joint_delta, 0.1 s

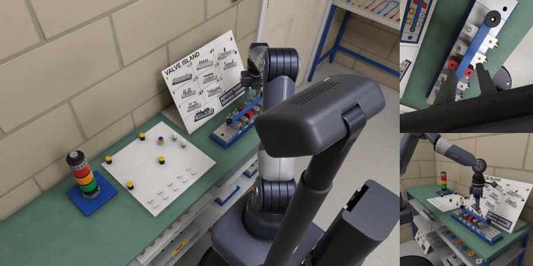R joints 45 46 69 0 65 -1, 439 -380 938, 0 -1 -100, -69 -73 1, 34. Torso joints 498. Base. Camera -132 506 1904, 46 -46 -76, -71 -71 0

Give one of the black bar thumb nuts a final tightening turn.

R484483531499488307500 B500500500
